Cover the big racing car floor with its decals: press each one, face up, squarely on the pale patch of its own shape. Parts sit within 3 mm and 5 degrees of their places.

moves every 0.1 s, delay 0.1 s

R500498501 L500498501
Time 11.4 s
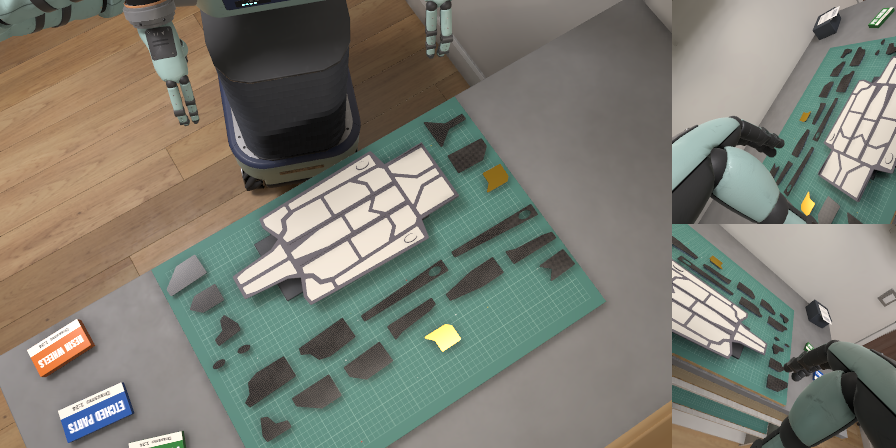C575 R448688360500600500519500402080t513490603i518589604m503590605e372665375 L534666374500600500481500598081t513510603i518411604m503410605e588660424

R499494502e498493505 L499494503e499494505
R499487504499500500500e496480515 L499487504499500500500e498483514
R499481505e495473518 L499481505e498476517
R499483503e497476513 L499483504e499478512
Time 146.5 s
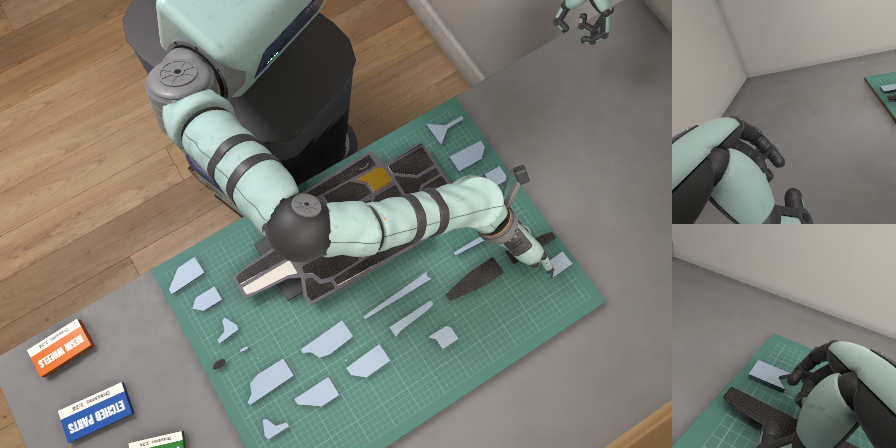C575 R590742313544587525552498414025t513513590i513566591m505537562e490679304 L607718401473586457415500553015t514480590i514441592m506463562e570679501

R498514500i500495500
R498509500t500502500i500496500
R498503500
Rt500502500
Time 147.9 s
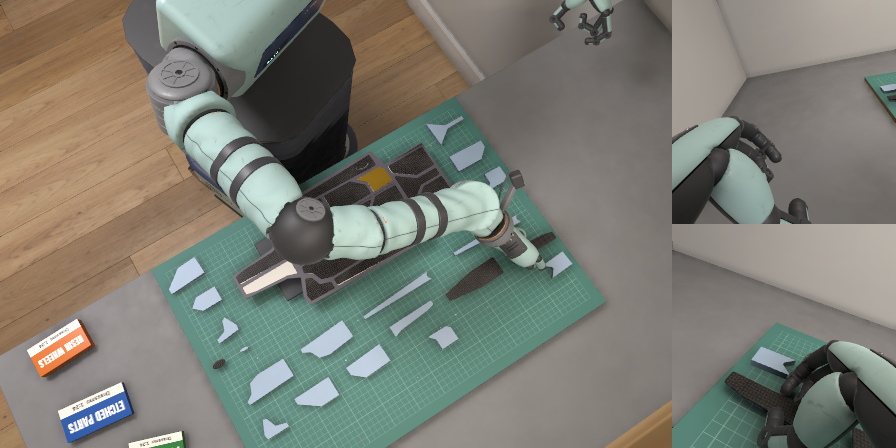C575 R590747313544586525552498414009t514523590i515553592m505537563e491682304 L607718401473586457415500553026t513488591i513434592m506463562e570679501

Rt500503499i500496498
Rm500500497
Ri501496499
R499497499t500503499m500500497 L497499497
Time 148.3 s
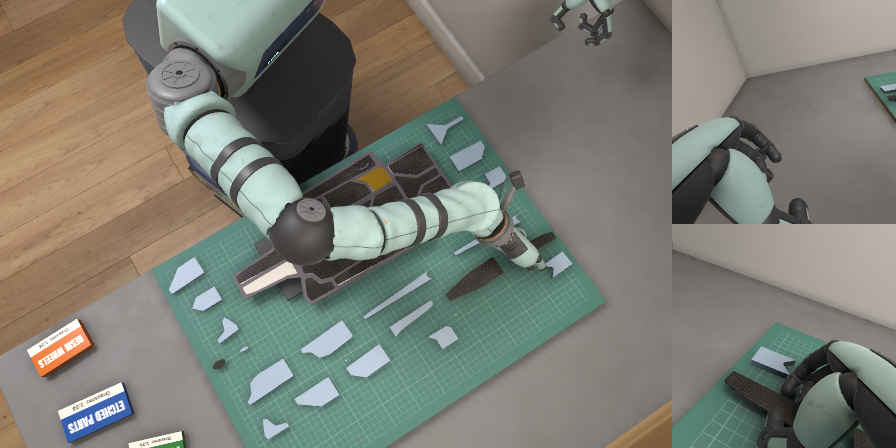C575 R590747313544586525552498414008t514524590i515553591m505537559e491682304 L607718401473586457415500553026t513488591i513434592m506463562e569679501

R499495499 L494501490500502499500
R499489500m500500497 L490503479500503499500
R499482500 L486506468500504500500
R493477499501504500500 L483508461500505500500
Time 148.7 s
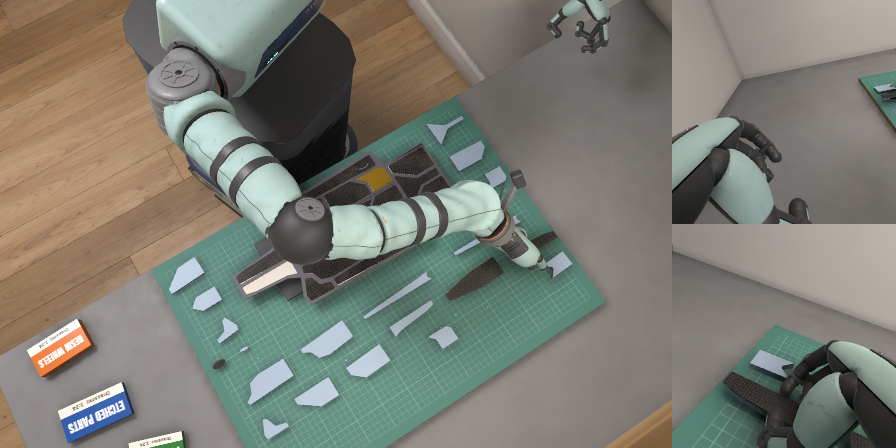C575 R590744313544586525552498414008t514524591i515552592m505537556e490680304 L605719394472587458417500556026t513488591i513434592m506463562e577689496

R483475499501512500500 L482508458500505500500
R469478498500523500500 L481507458500505500500
R454485497500534501500 L481507459500505500500
R444493496500542501500 L481508459500505499500
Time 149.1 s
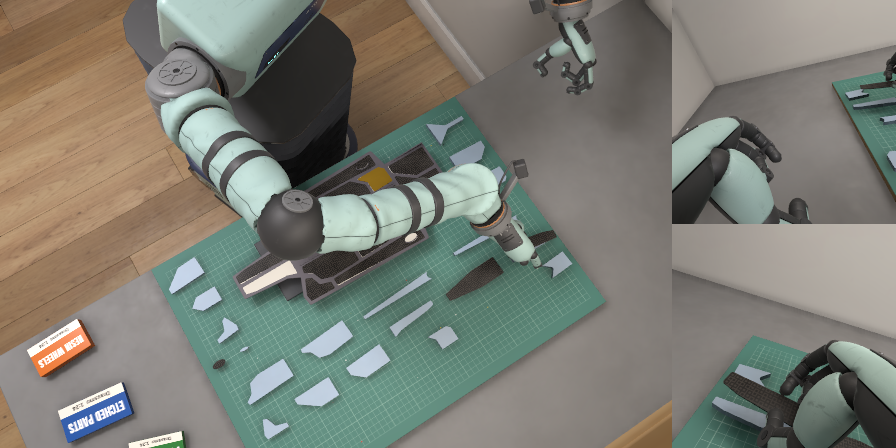C575 R581735312549586514529499404008t514524591i515552592m505537555e486669305 L597724376468587461422499562026t513488591i513434592m506463562e586701479

R441497496500545501500 L482508459500505499500
R442499496500546501500 L483508459500505500500
R442500496500546501500 L483508459499505500500
R442500495500546502500 L482508459499505500500
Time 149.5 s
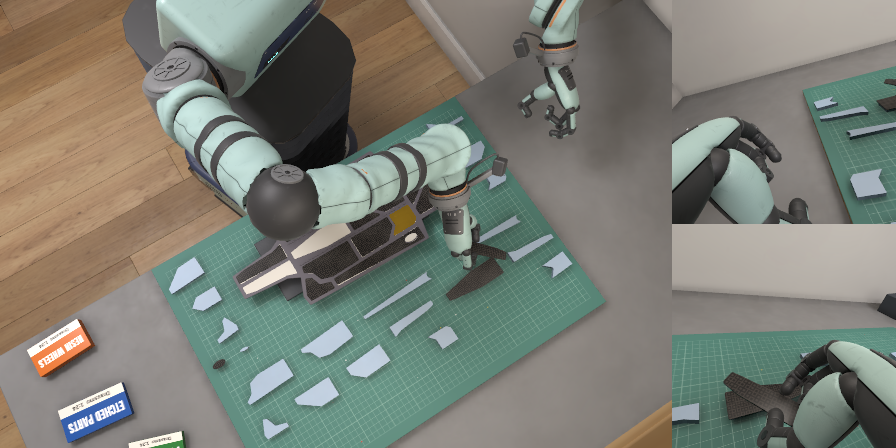C575 R556734309547586481463500407008t514524591i515552592m505537555e486661309 L590728358466587464427499568026t513488591i513434592m506463562e590708460

R443499495500546502500 L482508459500505500500
R443499496500546501500 L482508459500505499500
R443499495500546501500 L482508460499505499500
R443500494500546502500 L482506460499505500500
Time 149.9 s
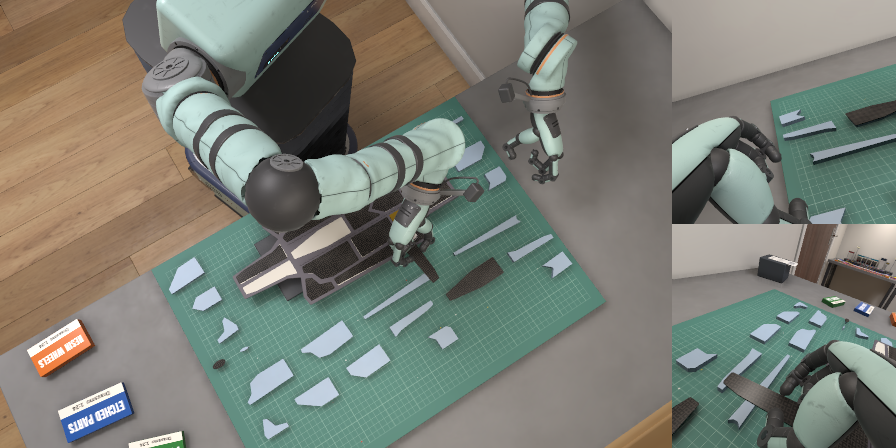C575 R531734306525586456413500451008t514524591i515552592m505537555e484660308 L582732340463587467433499574026t513488591i513434592m506463562e589713442

R444500494500546502500 L483504459499504500500
R444500494500546501500 L483502459499504500500
R444500493501546501500 L483499459500505500500
R443500493501546501500 L483498460500505500500
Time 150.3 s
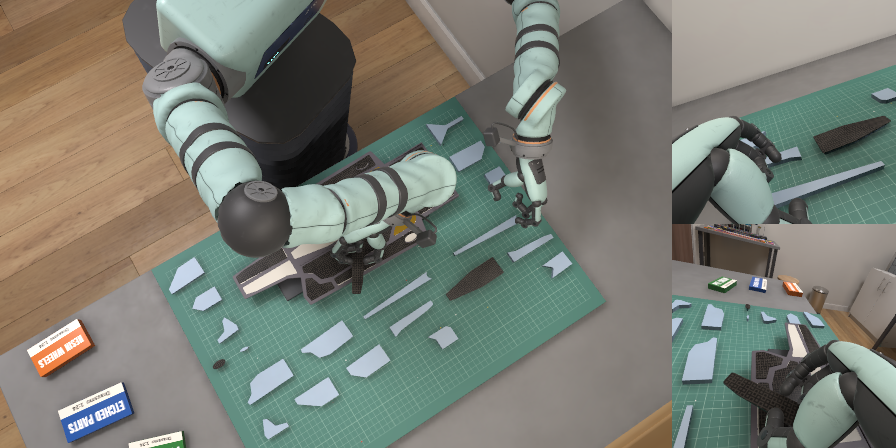C575 R506734302491587451401500517008t514524591i515552592m505537555e471664298 L575734321460587470439499579026t513488591i513434592m506463562e584713423

R443499493500546501500 L483499460499505500500
R448500493500542501500 L485502463499504500500
R455503494500536501500 L487506469499503500500
R468506497500526501500 L491511479499502500500
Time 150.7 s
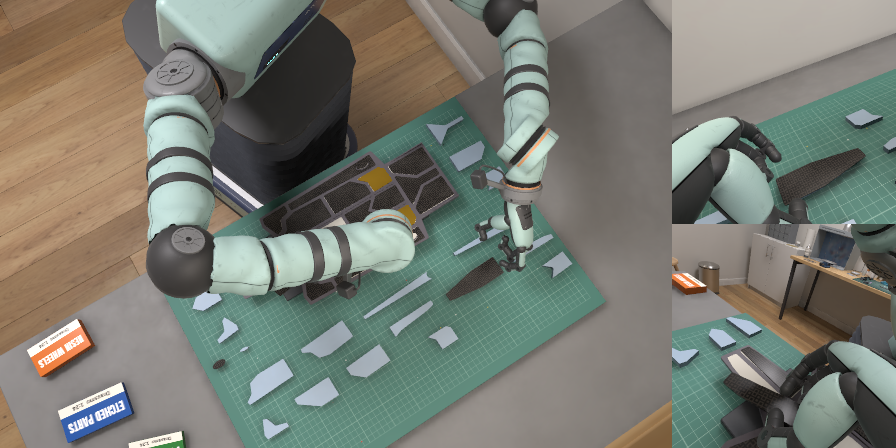C575 R482735299464587467431499573008t514524591i515552592m505537555e447671290 L567735304458587474445498583026t513488591i513434592m506463562e575712407

R482508500500515501500 L497516489499501500500
R493506501500507501500 L500514497
R498502501 L501507501499500500500
hold
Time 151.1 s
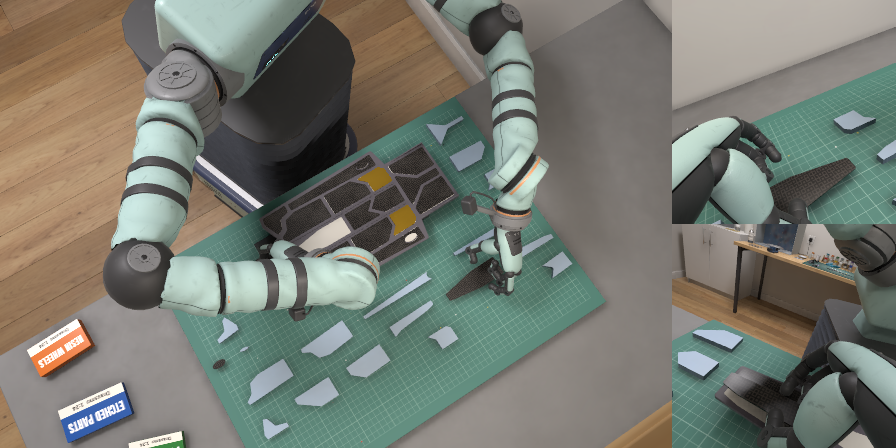C575 R475738299457587475448498585008t514524591i515552592m505537555e441674289 L565742299458587474446499584026t513488591i513434592m506463562e572715404

hold
hold
hold
hold
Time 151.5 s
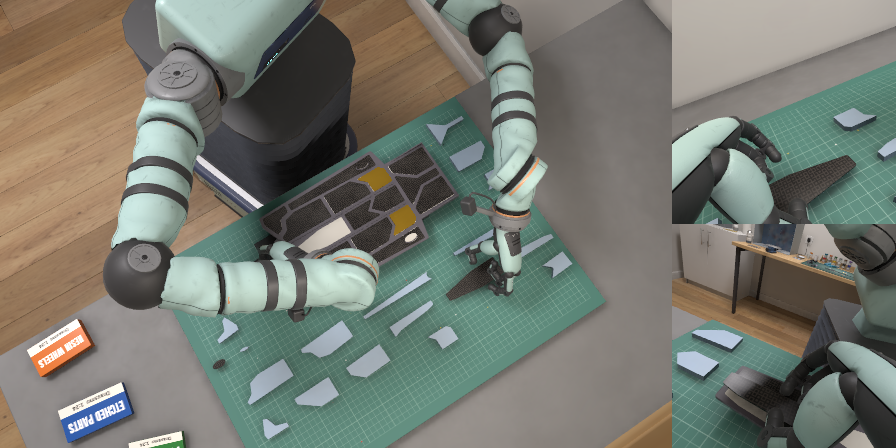C575 R475738299457587475448498585008t514524591i515552592m505537555e441674289 L565742299458587474446499584026t513488591i513434592m506463562e572715404

R501498502 L501498503
R501498503 L501497503
hold
L500498502
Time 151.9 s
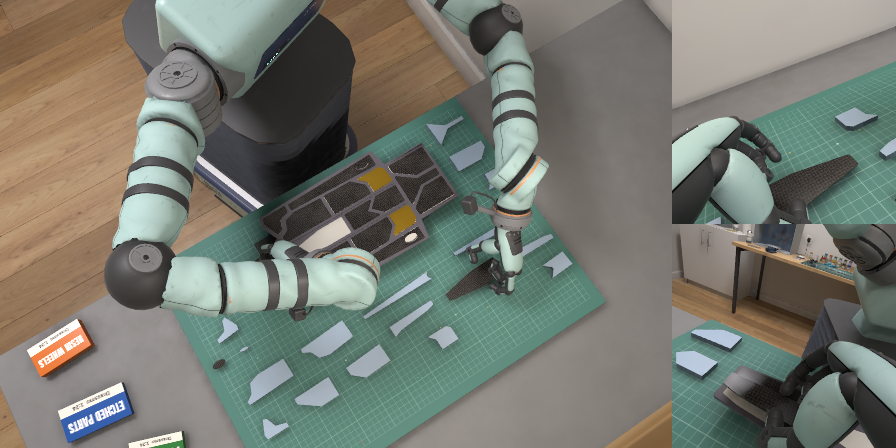C575 R475738299457587475448498585008t514524591i515552592m505537555e441674289 L566742299458587474446499584026t513488591i513434592m506463562e572715405

R500498501
hold
R500501501500501500500 L499505502
R500504501499501500500 L499513501
R500505501499501500500 L500512501
R499503502 L500507502
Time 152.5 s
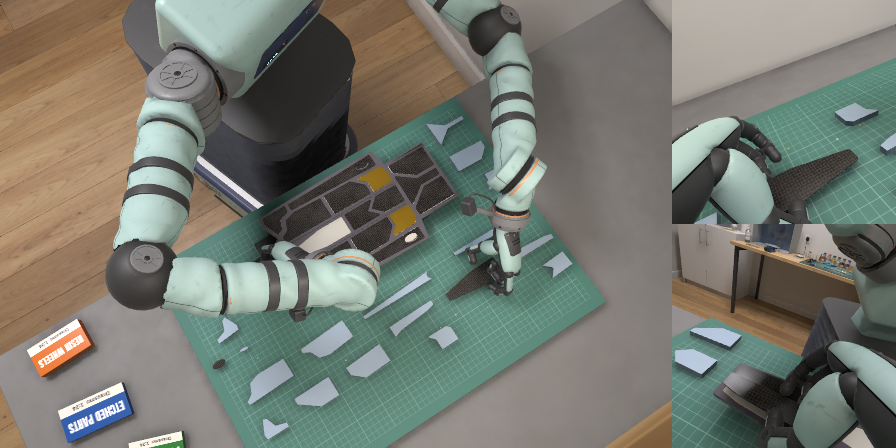C575 R475739299457587475449499586008t514524591i515552592m505537555e442675288 L566746299458587474446499584026t513488591i513434592m506463562e572718405

R499501502t501503498m500501499
hold
hold
hold
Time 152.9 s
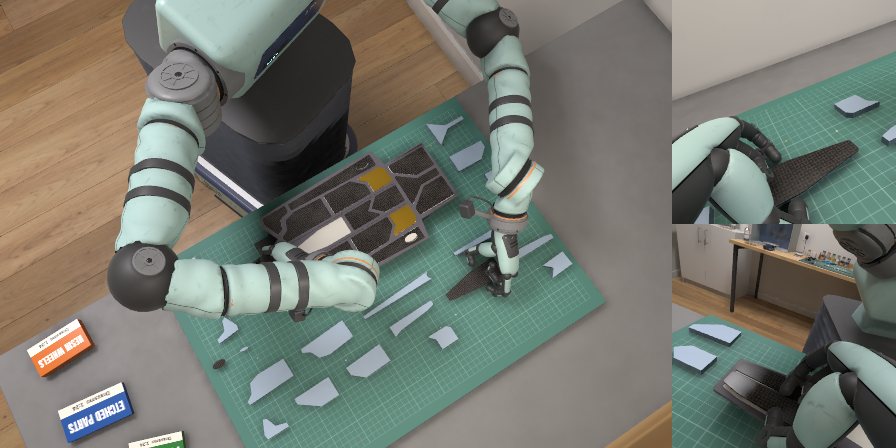C575 R475740299456587475449499586008t515524591i515553592m505538554e442676288 L566747299458587474446499584026t513488591i513434592m506463562e572718405

Rt500502499i500498499 Lt501495500i501505500
Rt500501500i500499500
Rt500499500i500501500 Li501505500
Rt500498500i500502500 Li501505500
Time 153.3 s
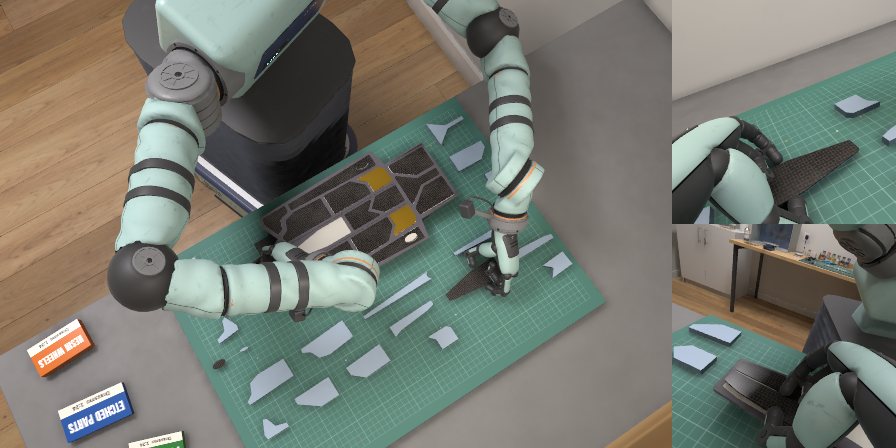C575 R475741299456587475449499586009t515524591i515553592m505538554e442676288 L566747299458587474446499584020t514484591i514438592m506463562e572718405

Rt500497500i500503500 Li500501500
Rt499496500i499506500m500499504 Lt500498500
Rm500499506 Lt500496499
Rm500499506
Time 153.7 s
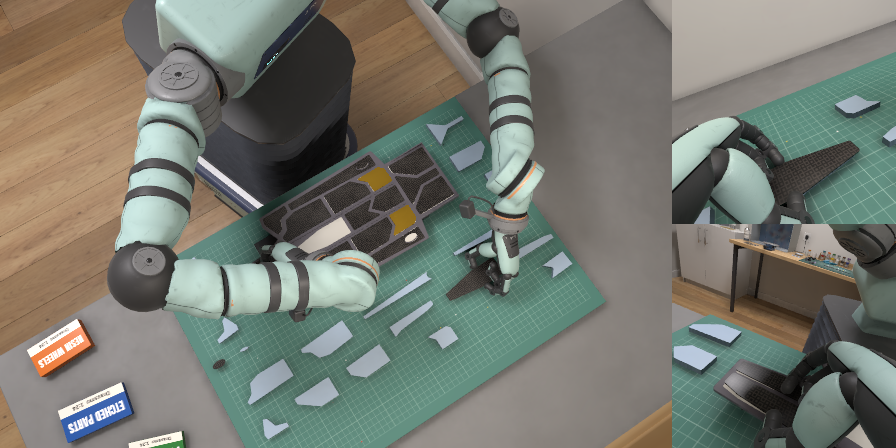C575 R475741299456587475449499586014t515520591i515557592m505537556e442676288 L566747299458587474446499584018t514482591i514439592m506463562e572718405

Rm500500504 Lt500500499i500502499
Lt500498499i501505498m500500498
R502496498498500499500m500500502 L500498501m500500497
R506491491493500496500m500500501 L499495501t500497499
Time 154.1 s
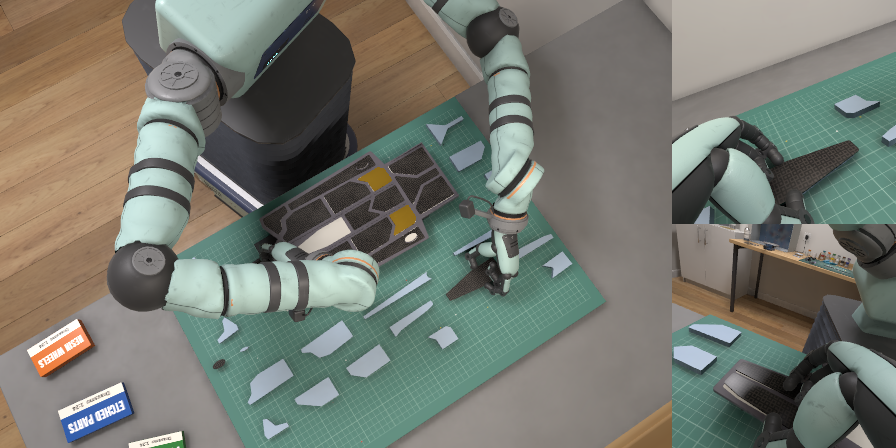C575 R475740299457587475449499586016t514519591i514559592m505537561e442675288 L566747299458587474446499584017t514481590i514440591m506463561e572718405

R507490488491500495500 L499490501499500500500t500497499i500503499m500500497
R503498493494500497500 L499482502t500498500i500502500
R501506499 L496477503m500500498
R500509501 L488475504
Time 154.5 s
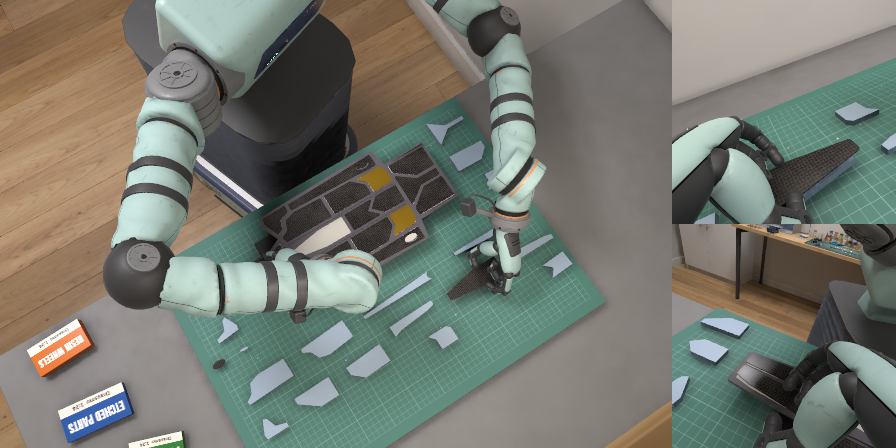C575 R477739294461586467449510586016t514519591i514559592m505537562e441675288 L566742299458587473446500584017t514482591i514440591m506463558e573715405

R500507501 L477477507t500498499
L464484511
R500499500 L454492513
R500489500i498502502 L451497513
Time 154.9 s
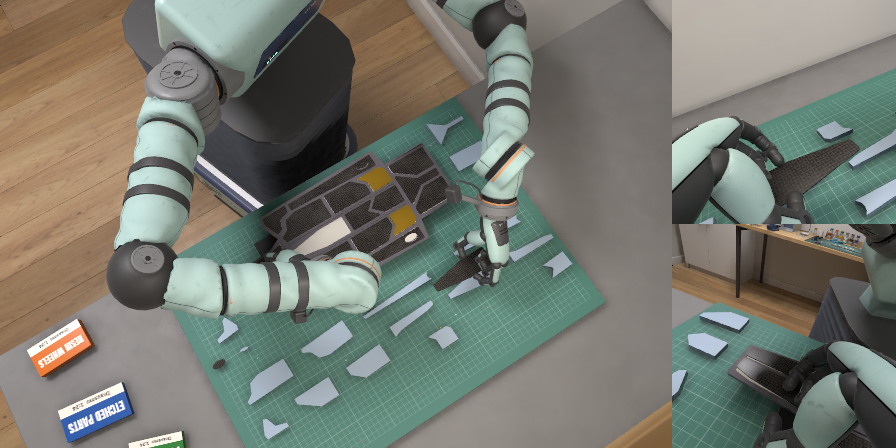C575 R477741295461586467449510586015t514519591i515558590m505537562e442675288 L553734303458587473446500584017t514482591i514440592m506463557e574713406

R497481497 L450499513t500497499i500503499
R492481491501499500500 L449498514500501500500t500496499i500504499
R485486480502499501500i500500499 L449497515m500500499
R477492465503499503500 L450498515m500500498e491498489
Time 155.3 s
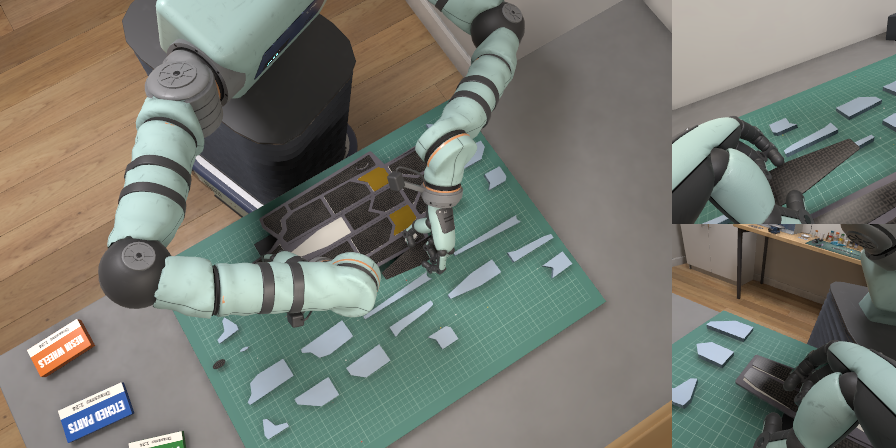C575 R475735291461586468449509585016t514519591i514560592m505537562e438672289 L531734308458587473446500584017t514481591i514440592m506463557e571714403

R471497454505498503500 L450499514t500497499i500503499m500500499e489497487
R469499450505497503500 L451499513501501501500
R470500453504497504500 L454499513m500500501
R474504460503498504500 L460502512500501500500
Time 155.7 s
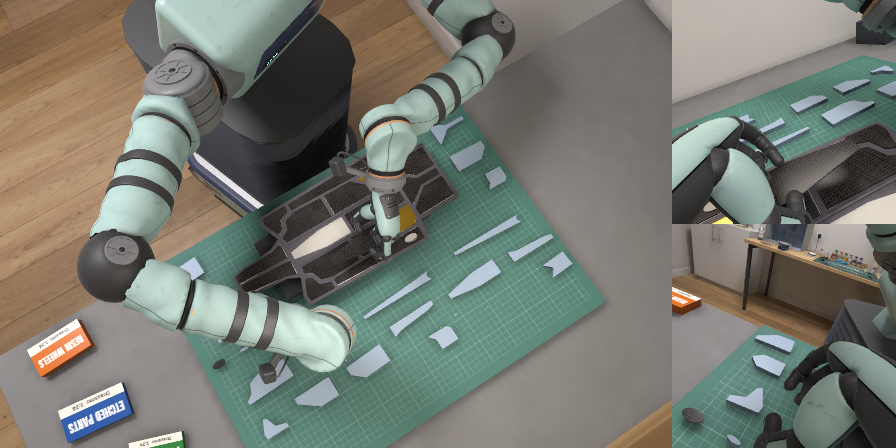C575 R463735271459587474446500584016t514519591i514560591m505537562e434670290 L510734313458587474447500585017t514481591i514440592m506463556e566713397

R480510470502498503500 L470504509
R488516483 L482506506
R495515493 L491506504
R498507498500499500500
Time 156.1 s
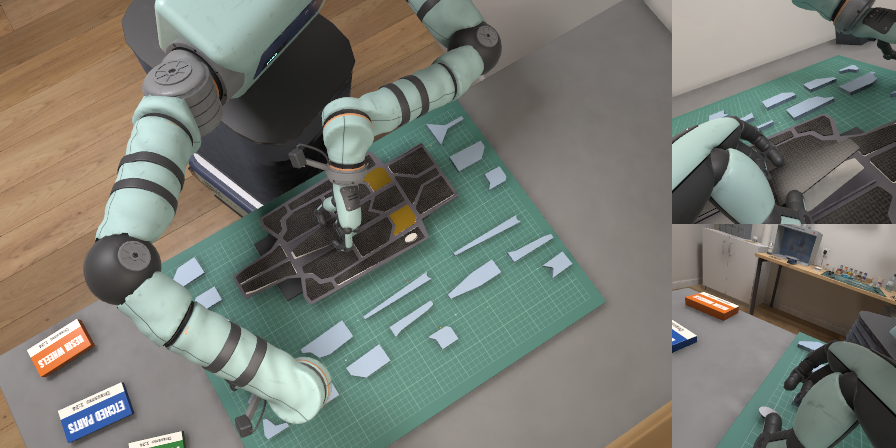C575 R456740260456587476445495583016t514519591i514560591m505537562e437674289 L498737316458587474447500585017t514481591i514440592m506463556e562715394

L500500502
hold
hold
hold
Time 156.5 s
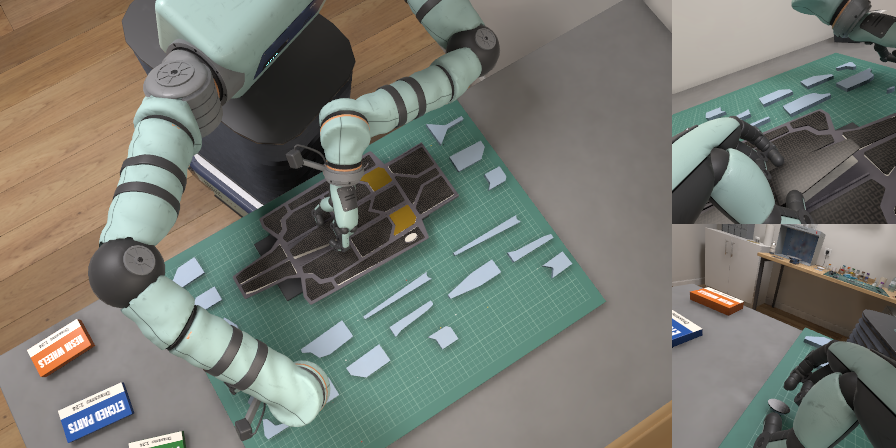C575 R455742259456587476444495583016t514519591i514560591m505537562e437674289 L498738316457587474448500585017t514481591i514440592m506463556e562715394

hold
hold
L500498501
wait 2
R496507508t500502500i500499500 L500502501501500497500
R492515514t500501500 L500505502503500495500
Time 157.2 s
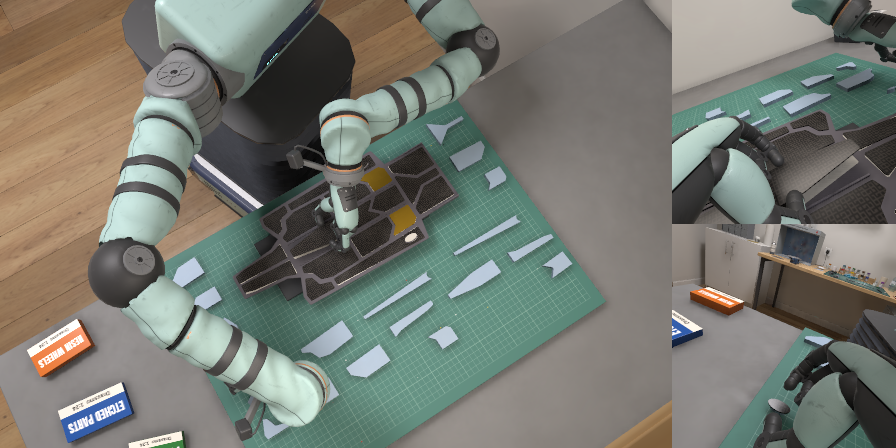C575 R455743260456587476444495583016t514520591i514559591m505537562e436675289 L498739316459588475448500585017t514481591i514440592m506463556e561715394

R493512510t500503499i501497499m500500499 L499504502502500496500
R497505504t500503500i500496500m500500501 L499503501
Rt500502500i500498500m500500499
Ri500499501m500500501
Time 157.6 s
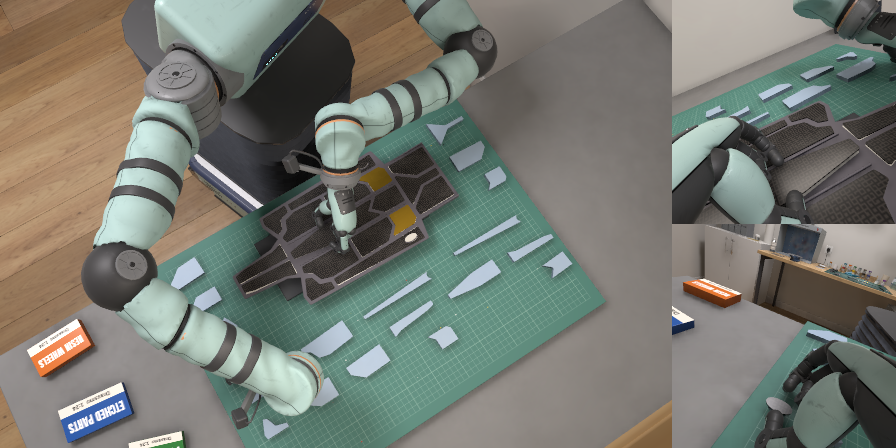C575 R453747262456587476444495583011t515522590i514556591m505536562e434676289 L498741316462589476448500585017t514481591i514440592m506463556e560714393

Rt500499500i500499500
Rt500502499i501497499m500500499
Rt500499500i500499500m500501500
Rt500502499i500498499m500500499
Rt500500501i500501501m500500501
hold
Ri500501501
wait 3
R499497502
hold
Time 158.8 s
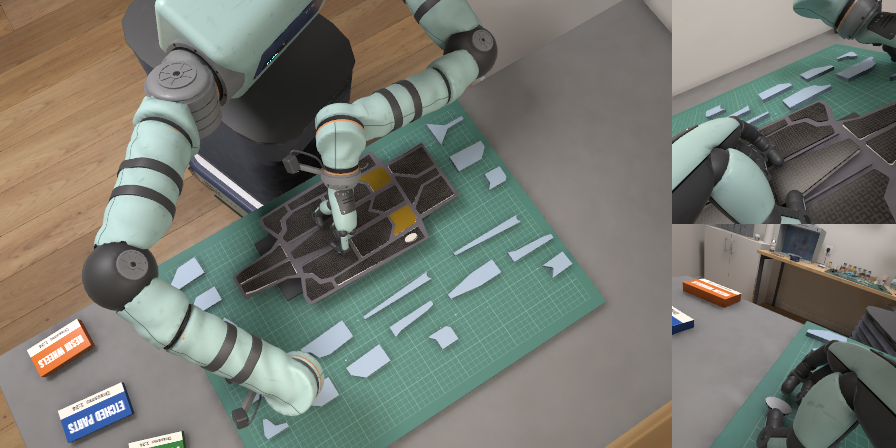C575 R453747262456587476444495583010t514523591i515555592m505537563e434676289 L498741316462589476448500585017t514481591i514440592m506463556e560714393

hold
R500498501
hold
Rt500503500i500497500 Lt500498500
Rt500505500i500495500 Lt500499500i500501500
Ri500495500 Lt500501500i500499500
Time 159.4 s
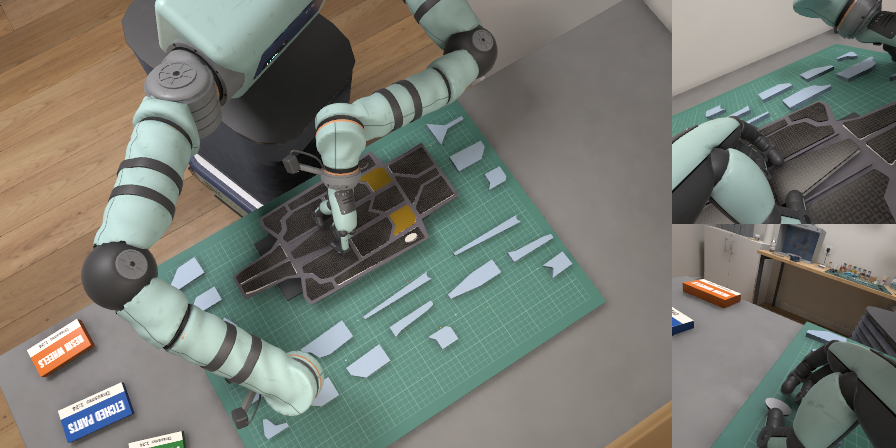C575 R453747262456587476444495583006t514526591i515553592m505537563e434676289 L498741316462589476448500585017t514482591i514440592m506463556e560714393

Ri501495500 Lt500502500i500498500
Rt500497500i501495500 Lt500503500i500497500
Rt500497499i501495500 Lt500503500i500497500
Ri500495499 Lt499505500i499494500m500500501
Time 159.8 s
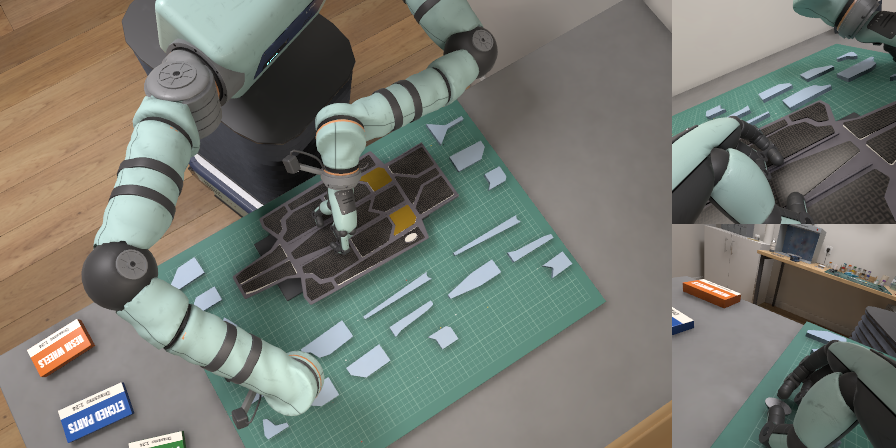C575 R453747262456587476444495583004t514525591i516547592m505537563e434676289 L498741316462589476448500585021t514484591i514438592m506463556e560714393

Rt500500499i500499499 Li499494500m500500503
Rt500504499i500497498m500500498 Lt499502500i499495500m500500504
Rt501505499i501497498m500500497 Lm500500504
Ri501497498 Li500501500
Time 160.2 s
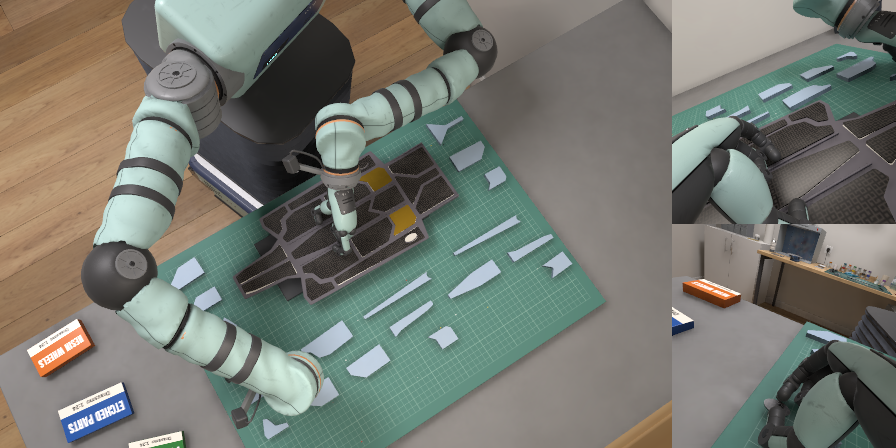C575 R453747262456587476444495583003t515526590i516546591m505537561e434676289 L498741316462589476448500585027t513488591i513432592m506463560e560714393

Ri501496498m500500497 Lm500500502
Rt500504499 L498497504501500501500
R500496502499500500500t500503499i500498500m500500497 L493492512505500503500
R500492502t499501501i499501502m500500504 L488489519509500505500
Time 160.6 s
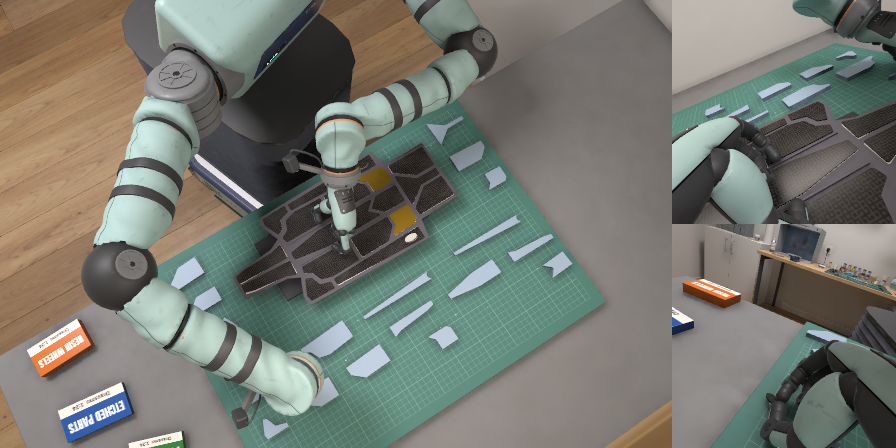C575 R453747262456587476444495583000t515530589i517542590m505537558e433676289 L497740318460589479448496585028t513488591i513431592m506463562e561713393

R499485502t499504501i499500502 L490494515506500504500
R499480502t500504501i500500501 L496504506
R500486501t500505500 L499508502
R500494501t500505500 L500507501
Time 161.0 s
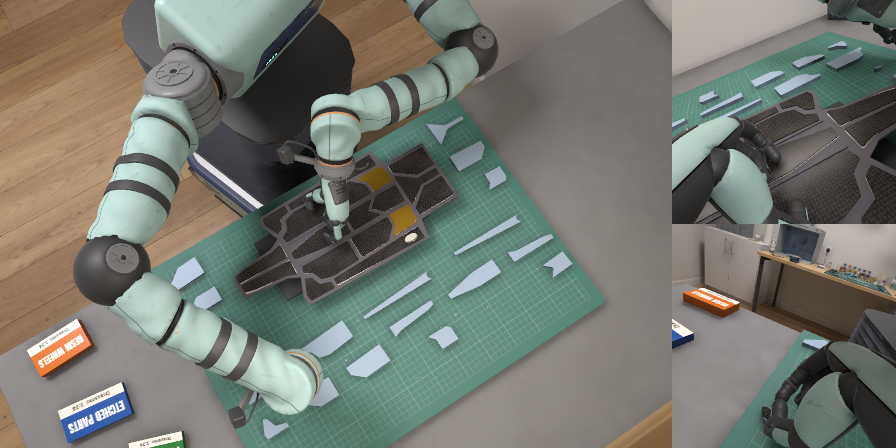C575 R453741263457587475444496583000t515533591i516543592m505537562e432673290 L494740322457589484448490585026t513488591i513434591m506463562e560713393

R500498501t500502498i500497498 L500499501
Rt501503498i501495497m500500497
hold
hold
